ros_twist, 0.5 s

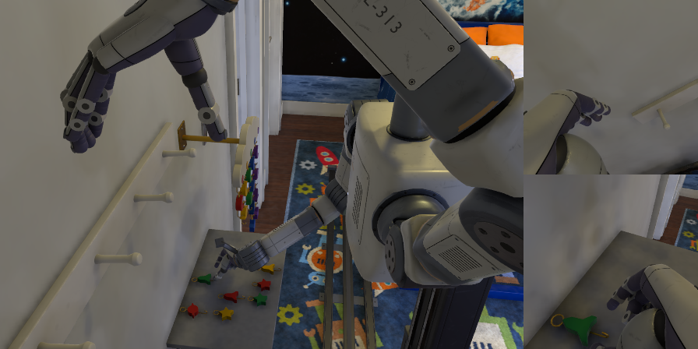R 462 -358 47, 55 2 -83, 2 -100 -1, 26, tips 15 18 124, 15 75 126, 6 44 74, -10 40 66, -22 39 60. L 414 369 921, 0 0 -100, -100 0 0, 96, tips 15 12 123, 21 -106 124, 4 -106 125, -13 -107 122, -28 -104 102. Base. Camera 310 763 1120, 1 -85 -53, -100 -1 0

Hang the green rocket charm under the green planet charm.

right_twist: {linear: {x: 0.018, y: 0.001, z: -0.003}, angular: {x: -0.02, y: 0.06, z: 0.02}}
right_gripper: {position: 0.026}
right_thumb: {thumb_x: 0.000, thumb_y: 0.000, thumb_z: 0.000}
right_index: {index_x: 0.000, index_y: 0.000, index_z: 0.000}
right_middle: {middle_x: 0.000, middle_y: 0.000, middle_z: 0.000}
right_ring: {ring_x: 0.000, ring_y: 0.000, ring_z: 0.000}
right_little: {little_x: 0.000, little_y: 0.000, little_z: 0.000}
left_twist: {linear: {x: 0.000, y: 0.000, z: 0.000}, angular: {x: 0.00, y: 0.00, z: 0.00}}
left_gripper: {position: 0.096}
left_thumb: {thumb_x: 0.000, thumb_y: 0.000, thumb_z: 0.000}
left_index: {index_x: 0.000, index_y: 0.000, index_z: 0.000}
left_middle: {middle_x: 0.000, middle_y: 0.000, middle_z: 0.000}
left_ring: {ring_x: 0.000, ring_y: 0.000, ring_z: 0.000}
left_little: {little_x: 0.000, little_y: 0.000, little_z: 0.000}
cmd_vel: {linear: {x: 0.000, y: 0.000}, angular: {z: 0.000}}
